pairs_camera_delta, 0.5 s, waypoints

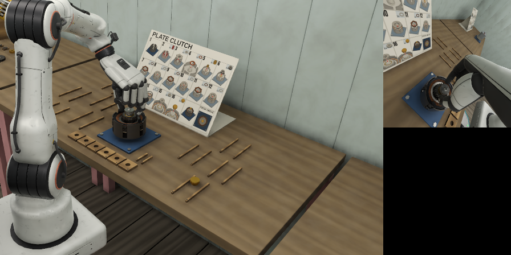R -211 -65 1424, -9 86 50, 91 27 -31, 23, tips 21 35 177, 21 98 178, 9 62 105, -14 57 94, -31 56 84. Base. Camera 802, 7 -86 -51

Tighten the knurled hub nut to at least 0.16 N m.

position x=+0 y=-2 z=+0 rotation rx=+4.9 ry=-48.3 rz=-29.2 grip=-1 thumb thumb_x=+0 thumb_y=+1 thumb_z=+0 index index_x=+0 index_y=-1 index_z=+0 middle middle_x=+0 middle_y=+0 middle_z=+0 ring ring_x=+0 ring_y=+0 ring_z=+0 little little_x=+0 little_y=+0 little_z=+0 | base forward=+0 left=+0 turn_left=+0.0
